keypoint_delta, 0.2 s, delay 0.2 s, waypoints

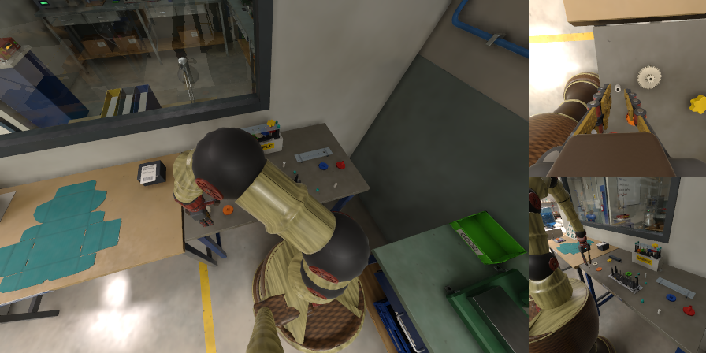R -269 828 284, 1 100 0, -27 0 96, 27. Base. Camera 891, 0 84 54, 100 0 0

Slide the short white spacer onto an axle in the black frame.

R500531500499501501498501501 B501500500
